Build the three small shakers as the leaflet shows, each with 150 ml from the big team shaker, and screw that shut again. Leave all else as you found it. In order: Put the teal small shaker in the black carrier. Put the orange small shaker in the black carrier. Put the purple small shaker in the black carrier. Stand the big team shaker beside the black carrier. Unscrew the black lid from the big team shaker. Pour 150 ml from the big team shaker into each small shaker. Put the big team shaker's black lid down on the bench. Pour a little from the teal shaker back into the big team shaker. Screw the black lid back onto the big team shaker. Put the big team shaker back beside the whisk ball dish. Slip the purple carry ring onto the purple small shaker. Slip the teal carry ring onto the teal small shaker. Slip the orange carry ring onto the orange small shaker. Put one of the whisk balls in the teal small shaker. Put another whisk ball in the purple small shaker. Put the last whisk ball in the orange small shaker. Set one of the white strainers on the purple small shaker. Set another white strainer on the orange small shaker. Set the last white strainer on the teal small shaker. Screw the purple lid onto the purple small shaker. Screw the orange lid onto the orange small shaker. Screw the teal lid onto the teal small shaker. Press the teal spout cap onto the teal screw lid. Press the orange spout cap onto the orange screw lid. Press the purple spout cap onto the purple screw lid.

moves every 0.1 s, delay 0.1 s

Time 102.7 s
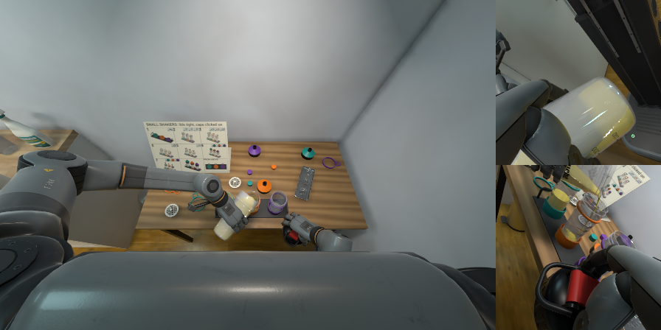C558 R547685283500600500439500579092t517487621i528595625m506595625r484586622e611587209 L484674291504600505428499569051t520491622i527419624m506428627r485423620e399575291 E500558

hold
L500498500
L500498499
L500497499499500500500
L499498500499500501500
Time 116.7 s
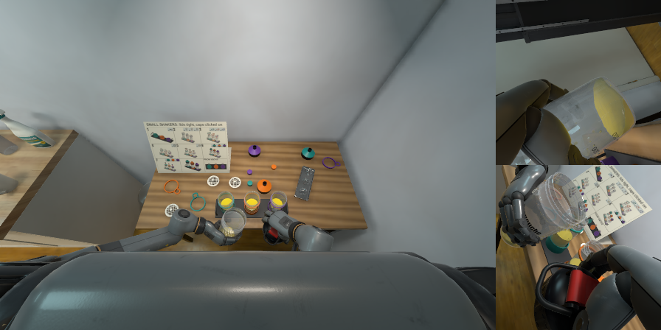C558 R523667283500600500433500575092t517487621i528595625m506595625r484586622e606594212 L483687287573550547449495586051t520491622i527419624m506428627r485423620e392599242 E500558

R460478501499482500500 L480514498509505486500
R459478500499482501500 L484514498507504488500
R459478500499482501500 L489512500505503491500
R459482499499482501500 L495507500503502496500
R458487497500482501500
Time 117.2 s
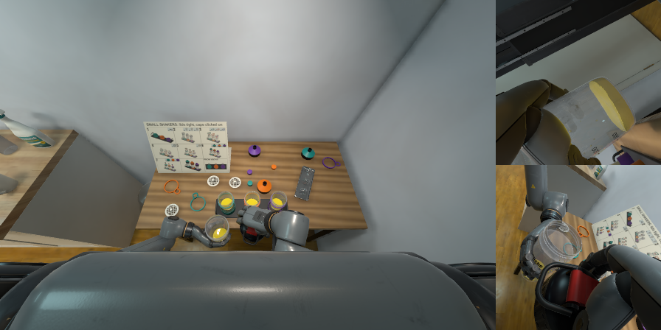C558 R501655282501600500412500548092t517487621i528595625m506595625r484586622e603603233 L474693286586524546454494589051t520491622i527419624m506428627r485423620e400607240 E500558

R456492495500483500500
R455497493500483500500
R455499492499482501500
R456499492499482501500
R462499493500485501500
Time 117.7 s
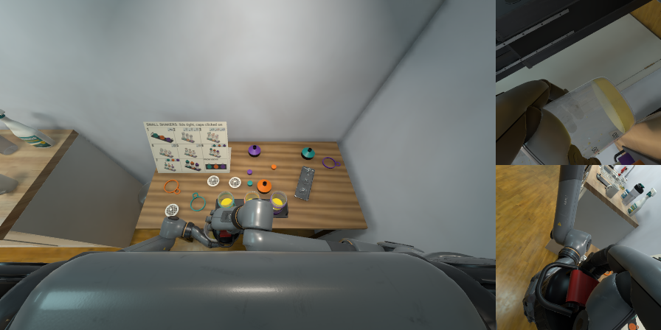C558 R477652279501600500401501515092t517487621i528595625m506595625r484586622e587612254 L474694286586523545455493589051t520491622i527419624m506428627r485423620e400607241 E500558

R470499494500485501500
R483499497500474501500
R495499499499460500500e489479552
R500499501499454500500e485474553
R500499502499453501500
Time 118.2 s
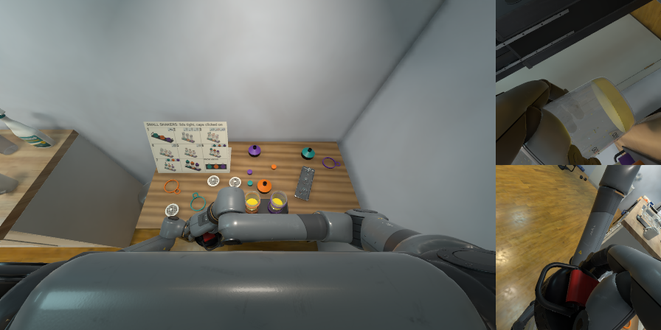C558 R465652276501600501405501468092t517487621i528595625m506595625r484586622e574610275 L474694286586523545455493589051t520491622i527419624m506428627r485423620e400607241 E500558

R500499501499453501500
R499499500499453500500e464480531
R499499499499453500500
R499498499499453500500
R500499500500453500500
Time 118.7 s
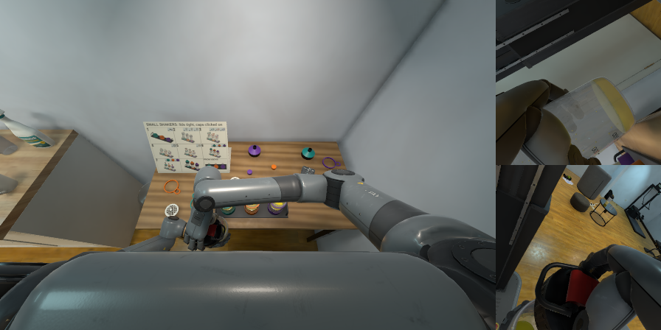C558 R465652276500600500466500406092t517487621i528595625m506595625r484586622e557597295 L474694286586524545455493589051t520491622i527419624m506428627r485423620e400607241 E500558

R500499500500452500500
R500499500500453499500
R499499500500456499500e458470509
R499499500500473500500
R500500500501491500500e491489504
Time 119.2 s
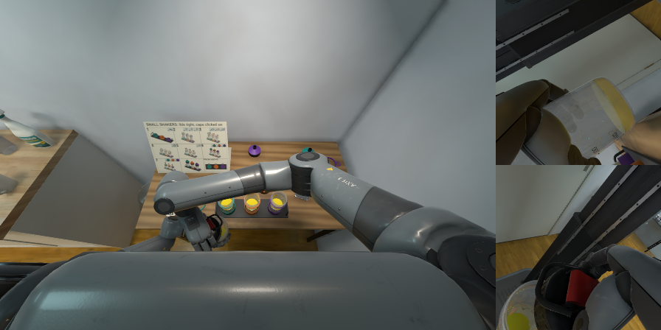C558 R465652276500600499552500414092t517487621i528595625m506595625r484586622e534585300 L474693286586524545455493589051t520491622i527419624m506428627r485423620e400607241 E500558

hold
hold
hold
hold
R499500500500522500500
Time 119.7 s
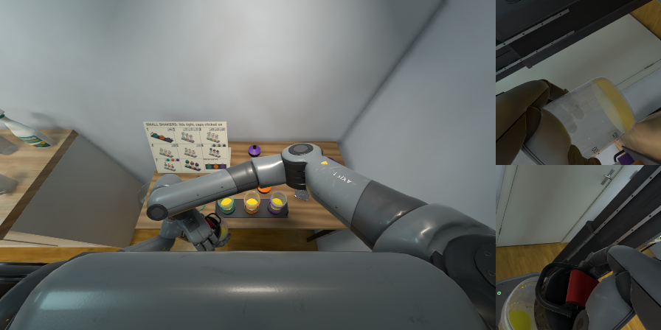C558 R464651276500600500558500419092t517487621i528595625m506595625r484586622e531582301 L473693286586524545455493589051t520491622i527419624m506428627r485423620e400607240 E500558

R500500500500544500500
R503500501499552500500
R503500502499553501500
R502500501500553501500
R500499500500553500500
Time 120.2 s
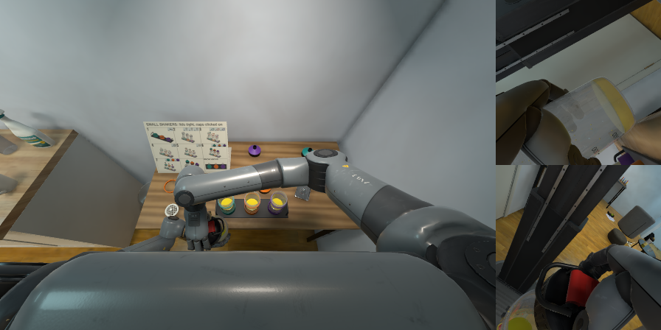C558 R464652276500600500490500400092t517487621i528595625m506595625r484586622e550589301 L474693286586524545455494589051t520491622i527419624m506428627r485423620e400607240 E500558

R499499499500553500500
R502500499500550501500
R513500501499536502500
R524499504500521501500
R534500506500515500500
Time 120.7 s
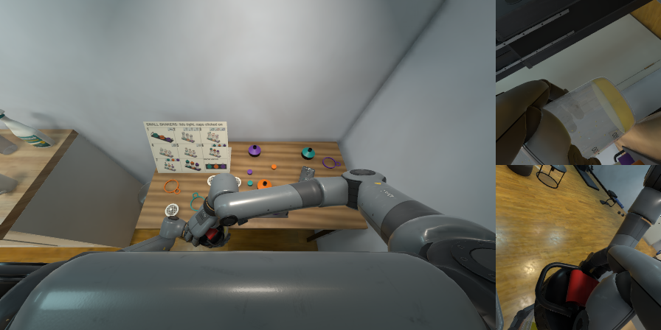C558 R467651277500600500417500445092t517487621i528595625m506595625r484586622e574597292 L474693286586523545455493589051t520491622i527419624m506428627r485423620e400607241 E500558

R540501508500516500500 L499499501
R542501508500517500500 L492495503500498500500
R542501507500517500500 L484490506500496500500
R541504505501517500500 L476489509500494500500
R539509505501517500500 L471489513500493500500
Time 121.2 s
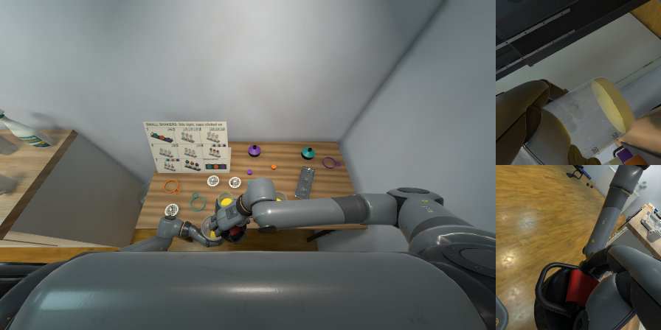C558 R487651281500600499404500474092t517487621i528595625m506595625r484586622e597594277 L470691287585524548453494588051t520491622i527419624m506428627r485423620e398605239 E500558

R537517503500517499500 L469490513500492500500
R535523502500517499500 L468492514500492500500
R534526501500517500500 L468494514500492500500
R534526500500517500500 L468495513500493500500
R534526499500517499500 L468498513501493500500
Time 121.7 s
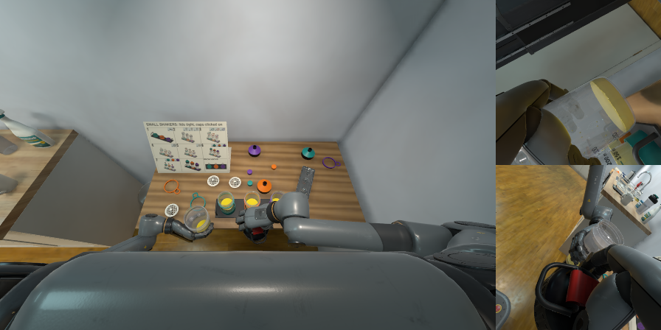C558 R507661283499600500400499507092t517487621i528595625m506595625r484586622e613589256 L453686295577524559440494580051t520491622i527419624m506428627r485423620e393600236 E500558

R534526500500517499500 L469499514501492500500
R534526500501517500500 L476501511500493500500
R534527500501517500500 L482501508500495500500
R534527500500517499500 L491500505
R533525500500516500500
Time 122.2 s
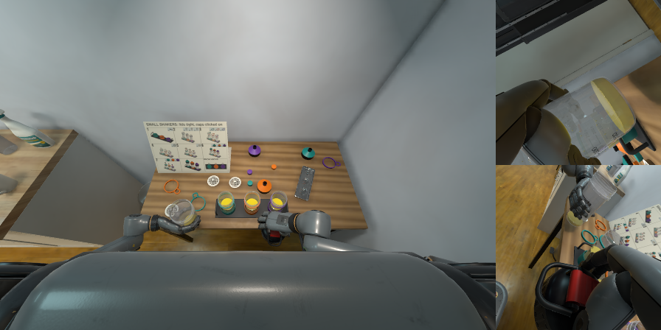C558 R526675283500600500408500538092t517487621i528595625m506595625r484586622e617586236 L438686302569523568431494572051t520491622i527419624m506428627r485423620e392600237 E500558

R527521499501513500500
R520515499501510499500
R510508500
hold
hold
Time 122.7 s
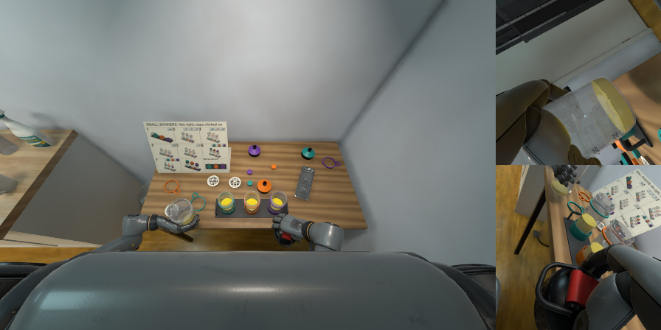C558 R538685283500600500418500557092t517487621i528595625m506595625r484586622e615587223 L437686303569523569431493572051t520491622i527419624m506428627r485423620e392600237 E500558

L500500500
hold
hold
R507488504500501500500
R516478508
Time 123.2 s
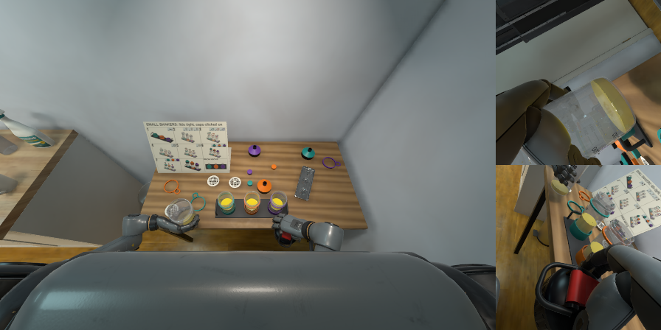C558 R538685283500600500418500557092t517487621i528595625m506595625r484586622e615587223 L438686302569523569431493572051t520491622i527419624m506428627r485423620e392600237 E500558

R527479513500501500500
R536485518500502500500
R540499520
R540513520500501501500
R540521519500502500500
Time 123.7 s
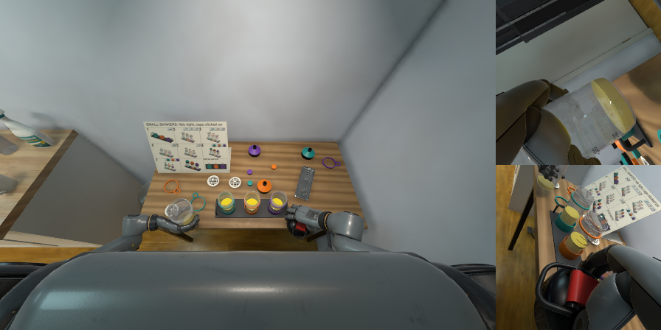C558 R554677290500600500419500559092t517487621i528595625m506595625r484586622e623573229 L438686302569523569431493572051t520491622i527419624m506428627r485423620e392600237 E500558

R540522519500502500500
R540523519500502500500
R539523519500502500500
R539523519500502500500
R539522519
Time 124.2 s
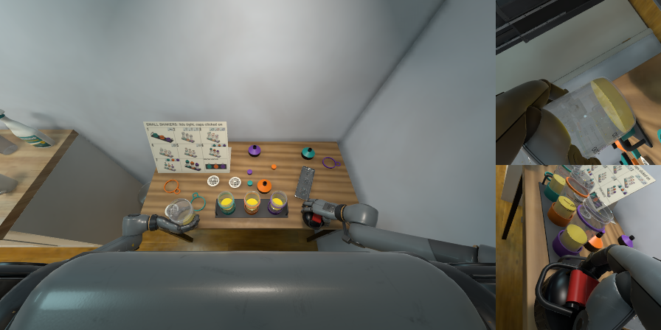C558 R576690301499600500422500562092t517487621i528595625m506595625r484586622e624571242 L438686302569523569431493572051t520491622i527419624m506428627r485423620e392600237 E500558

R539523519500502499500
R537524518
R526523512500501500500
R515519507500501500500
R507512502
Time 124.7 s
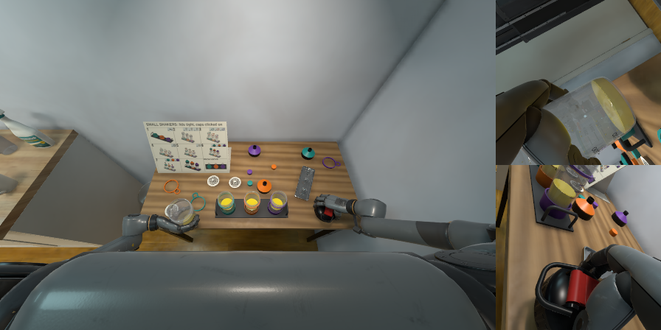C558 R595703311499600500423499564092t517487621i528595625m506595625r484586622e620577256 L437686302569523569431493572051t520491622i527419624m506428627r485423620e392600237 E500558

hold
hold
hold
hold
R500502500
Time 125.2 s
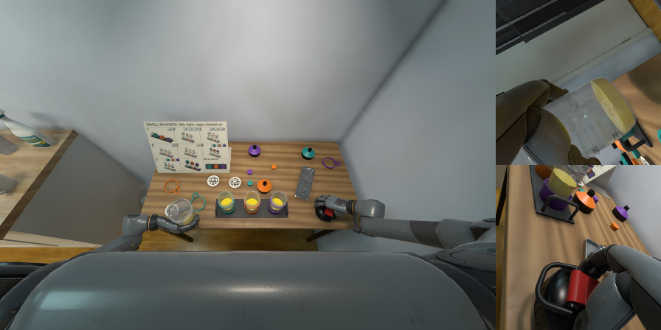C558 R597706311500600500424500565092t517487621i528595625m506595625r484586622e618579258 L438686302569523569431493572051t520491622i527419624m506428627r485423620e392600237 E500558

R500503500
R500504500
R500504500
R499503500
R500503499
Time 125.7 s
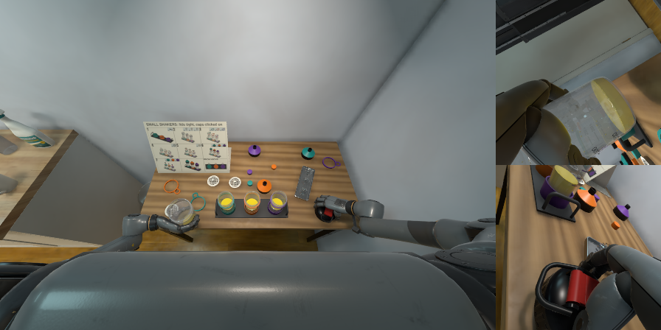C558 R597707311500600500424500565092t517487621i528595625m506595625r484586622e617581258 L438686302569523569431493572051t520491622i527419624m506428627r485423620e392600237 E500558

R500504499
R500500500 L500499500
hold
hold
hold
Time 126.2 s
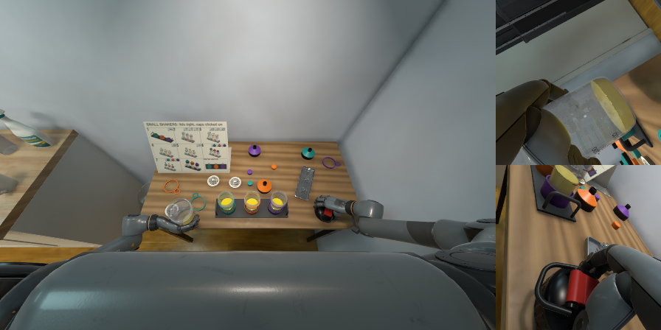C558 R597708312500600500424500565092t517487621i528595625m506595625r484586622e617581258 L438686302569523569431493572051t520491622i527419624m506428627r485423620e392600237 E500558

hold
hold
Rt500529504i497469499m500482499r499497500
Rt500513503i499486501m500492500r500499500
Rt500500499i500501500m500500501r500501500
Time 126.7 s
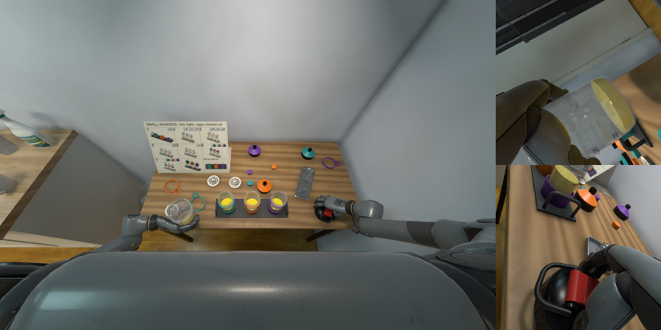C558 R597708311500600500424500565092t517487621i528595625m506595625r484586621e617581258 L438686302569523569431493572051t520491622i527419624m506428627r485423620e392600237 E500558

Rt500499499m500501500
Rt500499499i500501500m500501500r500502500
Rt500498499i500501500m500502500r500503500
Rt500497498i500503500m500504500r500504500
Rt500488495i501515496m500515496r499512500
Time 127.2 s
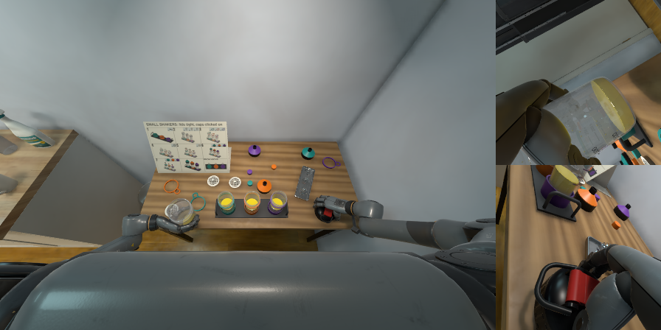C558 R597708311500600500424500565096t517484619i528598624m506598625r484589621e617581258 L437686302569523569431493572051t520491622i527419624m506428627r485423620e392600237 E500558

Ri502516494m500516495r498520498
Rt500494498m500512495r498521495
Rt500501500r499514495
Rt500504501m500502499
Rt500504501
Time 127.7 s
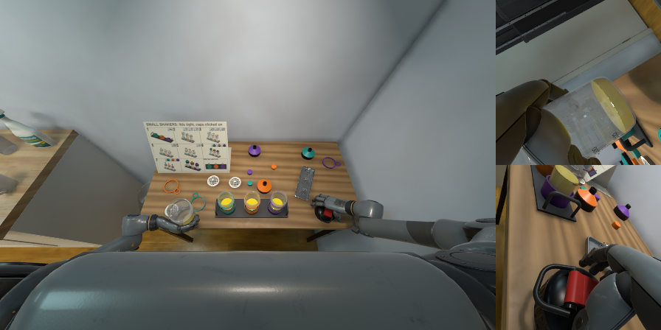C558 R597708311500600500424500565096t516473615i530614619m506615620r481613618e617581258 L437686302569523569431493572051t520491622i527419624m506428627r485423620e392600237 E500558

Rt500503501
hold
R500495500
R500490500
R500483500
